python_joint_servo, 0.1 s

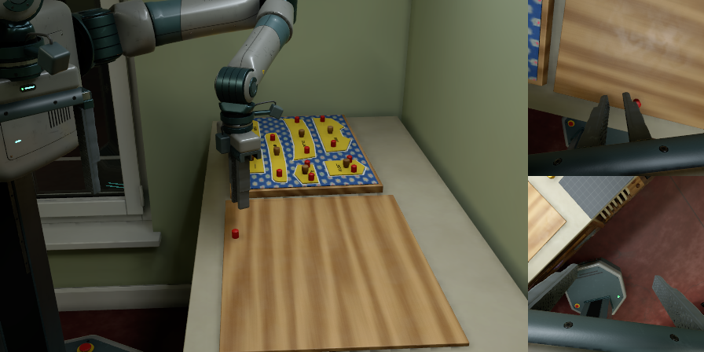R joints 110 60 -80 127 -65 105 -87, 433 -303 331, 0 0 -100, -38 -93 0, 128. L joints 100 51 -117 136 81 -73 137, 423 238 74, 0 1 -100, 78 -62 -1, 24. Torso joints 647. Base. Camera 990 -791 677, -40 81 -42, 90 44 -2
right.servo_j([1.922, 1.052, -1.400, 2.212, -1.140, 1.837, -1.520])
right.gripper.move(0.128)
left.servo_j([1.753, 0.883, -2.038, 2.376, 1.414, -1.270, 2.388])
left.gripper.move(0.024)
torso.move(0.647)
base.move(0.000, 0.000, 0.000)

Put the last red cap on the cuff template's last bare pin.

right.servo_j([1.921, 1.053, -1.400, 2.213, -1.140, 1.835, -1.519])
left.servo_j([1.708, 0.754, -2.021, 2.331, 1.392, -1.245, 2.368])
